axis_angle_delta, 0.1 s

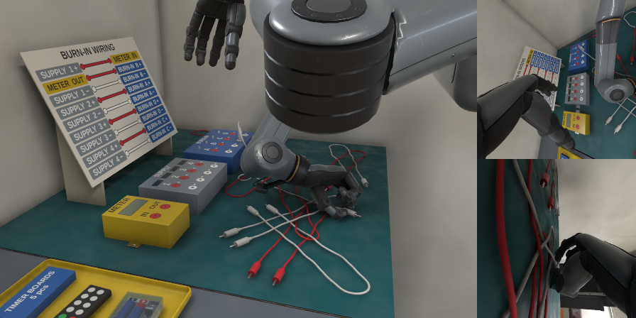R 249 -65 6, -67 25 -70, -52 -83 20, 2, tips 17 34 107, 25 61 109, 6 44 75, -13 40 66. L 489 75 333, 12 18 -98, -62 78 7, 96, tips 17 13 122, 29 -106 123, 6 -107 125, -18 -107 121. Base. Camera 252 762 424, 26 -90 -35, -96 -28 0

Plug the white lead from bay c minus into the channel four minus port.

right position: 0.1 0.1 0.3; rotation: 0.95 -0.29 -0.14 0.3; gripper: 0.0; thumb: 0.0 0.2 0.0; index: 0.0 -0.5 0.0; middle: 0.0 0.0 0.0; ring: 0.0 0.0 0.0
left position: 0.1 0.0 0.0
base: 0.0 0.0 0.0
